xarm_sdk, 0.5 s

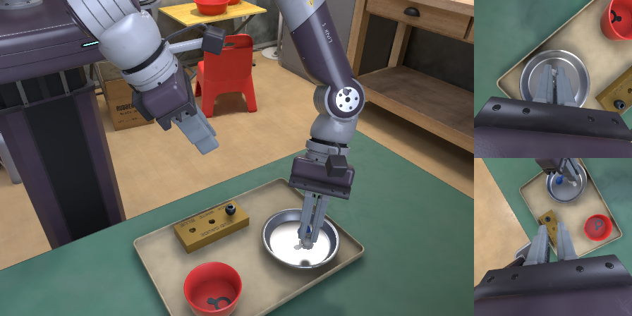R 462 109 229, 14 45 -88, 90 -44 -8, 17. L 585 224 61, 23 -40 -89, -81 -58 5, 8. Camera 860 -135 531, -64 49 -59, 61 80 0
right.set_servo_cartesian([462.2, 108.9, 228.7, -175.0, -27.5, 61.8])
right.set_gripper_position(154)
left.set_servo_cartesian([585.0, 223.7, 60.7, 176.9, -27.3, -52.9])
left.set_gripper_position(74)

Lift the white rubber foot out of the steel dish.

right.set_servo_cartesian([461.9, 115.8, 217.5, -160.6, -12.8, 35.2])
left.set_servo_cartesian([516.9, 194.5, 128.8, 150.0, -54.7, -27.8])
left.set_gripper_position(0)
